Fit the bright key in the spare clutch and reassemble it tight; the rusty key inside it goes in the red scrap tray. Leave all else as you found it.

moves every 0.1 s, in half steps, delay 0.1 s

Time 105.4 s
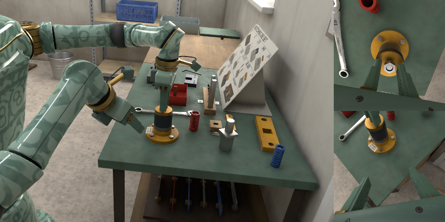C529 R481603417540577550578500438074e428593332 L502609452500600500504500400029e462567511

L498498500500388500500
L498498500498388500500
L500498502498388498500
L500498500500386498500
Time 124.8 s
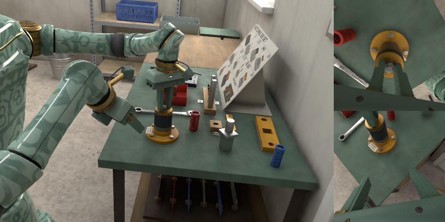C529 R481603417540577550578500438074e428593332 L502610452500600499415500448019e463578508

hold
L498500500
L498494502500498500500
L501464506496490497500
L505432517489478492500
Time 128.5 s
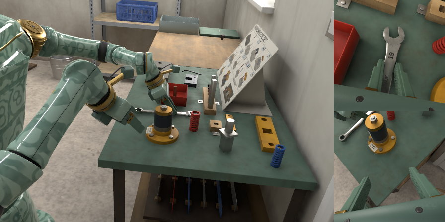C529 R481603417540577550578500438074e428593332 L514632488554584500500500400020e439596544

L498454500
L498428500
L498402500
L493386495
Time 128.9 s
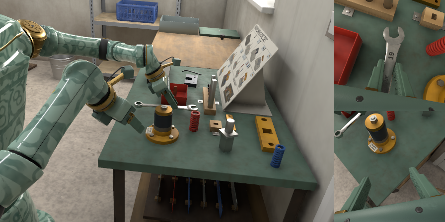C529 R481603417540577550578500438074e428593332 L514623488555584500500500400020e441592544

L475384479
L452396461
L427428440
L412462425
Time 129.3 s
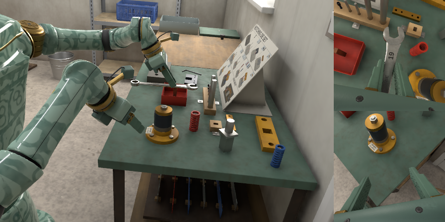C529 R481603417540577550578500438074e428593332 L507599483555584500500500400020e446579541

L408486425500500500500
L415500430
L432510445
L450516461
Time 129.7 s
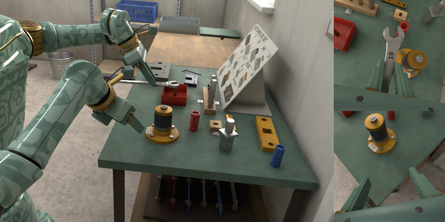C529 R481603417540577550578500438074e428593332 L491596470555583500500500400020e450574537

L471514479
hold
hold
L498498500
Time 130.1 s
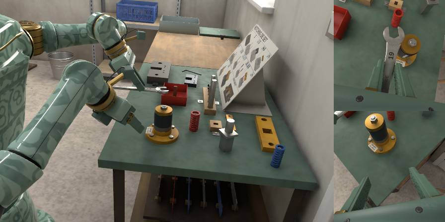C529 R481603417540577550578500438074e428593332 L484599465554584500500500400020e452572534

L502498502
L525498521
L550500541
L569502559
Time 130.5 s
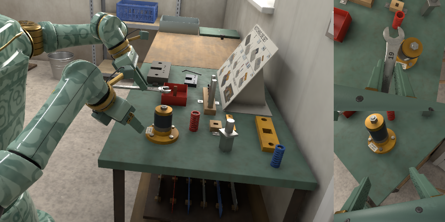C529 R481603417540577550578500437074e428593332 L488599467554584500500500400020e451573535

L578504567
L582510567e480540521
L578520567
L565546556
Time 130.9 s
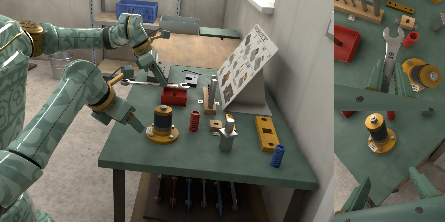C529 R481603417540577550578500437074e428593332 L505601480554584500500500400020e447581541

L548570541500498498500
L526588523
L509592508
L500582502
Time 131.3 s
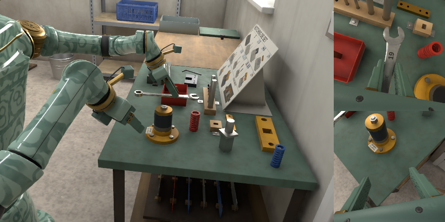C529 R481603417540577550578500437074e428593332 L514616488554584500501500400020e443589543

L496566499
L496546499
L498530498
L498518498
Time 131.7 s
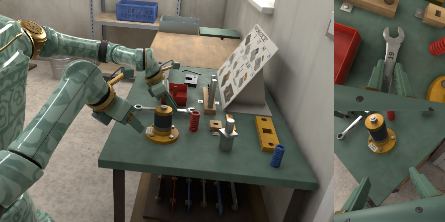C529 R481603417540577550578500438074e428593332 L514629488555584500501500400020e440596544

L498512500500500500510
L498506500500500500509
hold
hold
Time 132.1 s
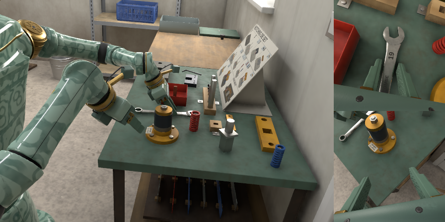C529 R481603417540577550578500438074e428593332 L514632488555584500501500400029e439597544

hold
L498502500
L498506500
hold
hold
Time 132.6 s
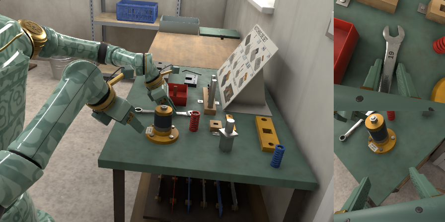C529 R481603417540577550578500438074e428593332 L514633488555584500501500400029e439597544

L500502500502500500471
hold
L500502502
hold
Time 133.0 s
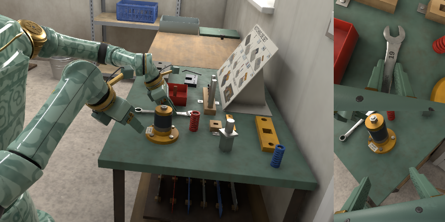C529 R481603417540577550578500437074e428593332 L514633488555584500501500400020e439597543

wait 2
L500494502
L500482502
L500454500
L498426500
L498400500
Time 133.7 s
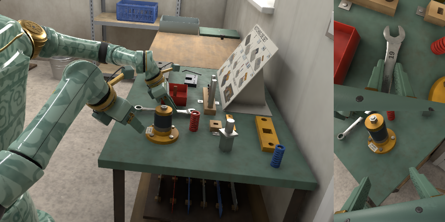C529 R481603417540577550578500438074e428593332 L514629488555584501501500400020e440596543

L494384497
L477382480498500500500
L454392461
L427424442
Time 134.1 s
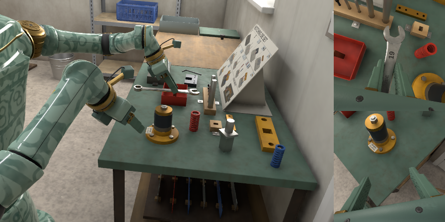C529 R481603417540577550578500438074e428593332 L512607486555584500501500400020e444586542

L411458427
L408484425
L415500430
L431512445
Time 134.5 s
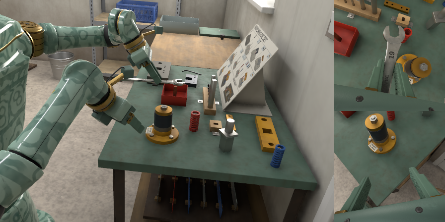C529 R481603417540577550578500438074e428593332 L495596473555583500501500400020e449576538

L450518461
L471512479
hold
hold
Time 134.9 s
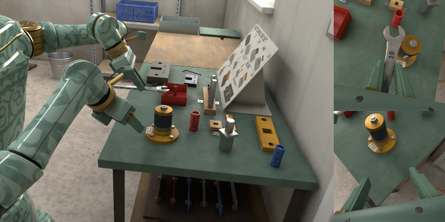C529 R481603417540577550578500438074e428593332 L484599465554584501501500400020e452573534

hold
L489508480500502500500
L478516462
L474518453500504498500
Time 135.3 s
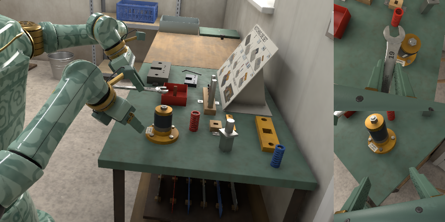C529 R481603417540577550578500438074e428593332 L483600463554584500500500400020e453573533

L474518455
L475520455500504500500
L481522458
L492522474
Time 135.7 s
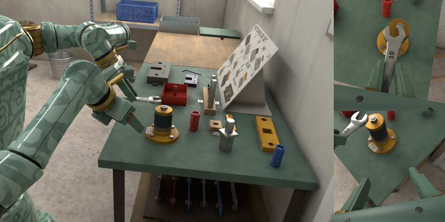C529 R481603417540577550578500437074e428593332 L478604453555584499498500400020e458572524

L506520491
L514512500500502500500
L516504503
L511498504
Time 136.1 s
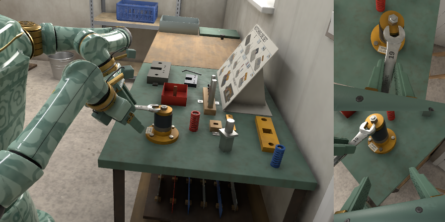C529 R481603417540577550578500438074e428593332 L479609450555584499497500400020e459575521

L505496507
L501496508
L498498510500502500500e494514511
L499500516500512500500e486528524
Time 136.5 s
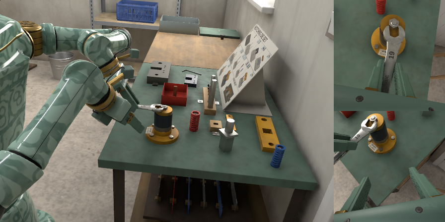C529 R481603417540577550578500438074e428593332 L481608451555584498496500400020e458578523

L500500520500522500500
L505498519502522500500
L506498513502514500500
L503498507
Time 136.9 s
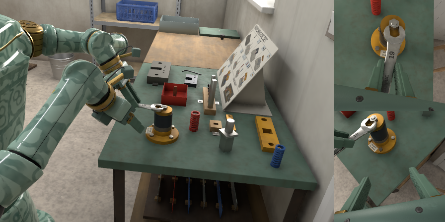C529 R481603417540577550578500438074e428593332 L481608454554584490482500402020e454583528

hold
L500498502500500500500
hold
hold
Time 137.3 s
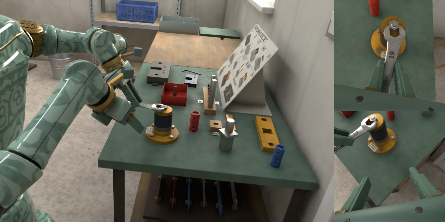C529 R481603417540577550578500437074e428593332 L482608455553584489479500402020e453584530

L506498501
L512500500
L514500500
L512496502
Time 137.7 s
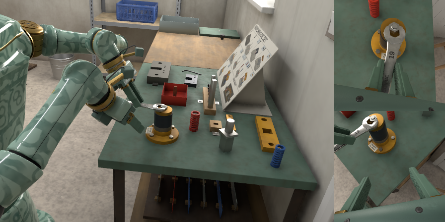C529 R481603417540577550578500438074e428593332 L483609455553584488479500402020e453585530

L505496507500510500500
L502498513500520500500
L503500519500530500500
L504500523502534500500
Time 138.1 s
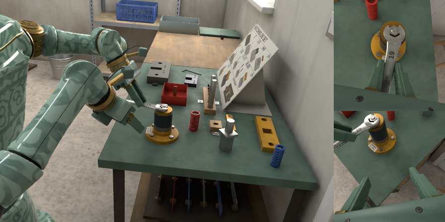C529 R481603417540577550578500438074e428593332 L485608456552584483470499405020e450588534

L506500525502536500500
L510500526502536500500
L510500526502534498500
L512500524504532499500
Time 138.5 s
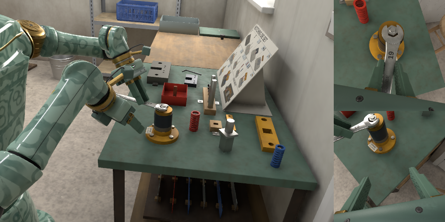C529 R481603417540577550578500437074e428593332 L486608459546584471449498414020e445591539

L512500522504530499500e483512513
L512500522504526499500
L511500520502520498500
L509500518503516496500
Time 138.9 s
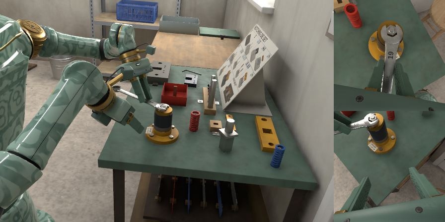C529 R481603417540577550578500437074e428593332 L488608462539584462432498426021e441594543

hold
hold
hold
L499500506504488499500
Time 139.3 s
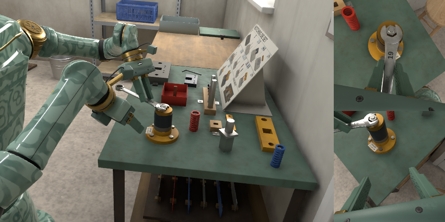C529 R481603417540576550578500437074e428593332 L488608462537583459428498431021e440594544

L494500501504478499500
L485500503504484499500
L478498508502492500500
L471496515
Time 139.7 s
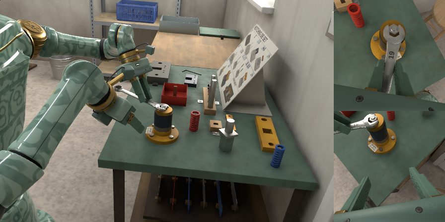C529 R481603417540577550578500438074e428593332 L487609463542584464435500424020e441593543

L468490519
L485466518
L509444518500498500500
L545442530500488500500
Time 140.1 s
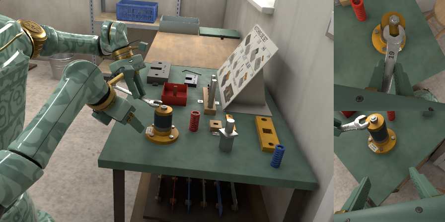C529 R481603417540577550578500438074e428593332 L482606466542584465436500423020e438590547

L574454550500474500500
L592476563500460500500
L597500570500450500500
L590536565500444498500
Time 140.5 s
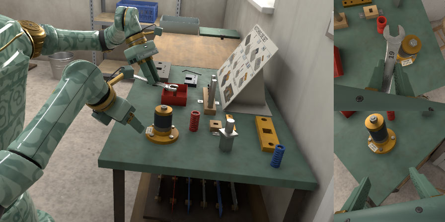C529 R481603417540577550578500437074e428593332 L497597475547584473450500413020e441585546

L575566556500444498500
L548592539502448498500
L520602522502452498500
L505594509502470498500
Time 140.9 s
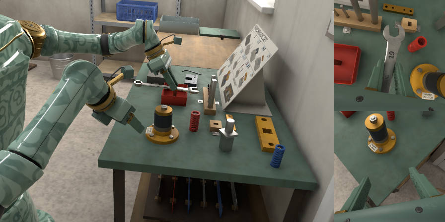C529 R481603417540577550578500437074e428593332 L513609487554584493487500401020e442590543

L498578502
L496562501
L496548499
L498532500
